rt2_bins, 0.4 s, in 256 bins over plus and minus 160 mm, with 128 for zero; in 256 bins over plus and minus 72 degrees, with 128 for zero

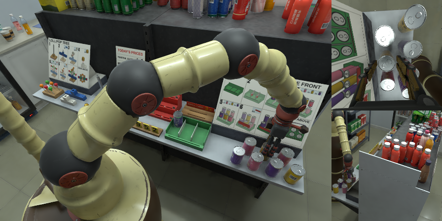R 703 -287 951, 0 0 -100, -95 -31 0, 64. Base. Camera 39 -335 1702, 48 54 -69, 70 -71 -6

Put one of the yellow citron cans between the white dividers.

0 128 128 128 128 128 128 169 128 128 128
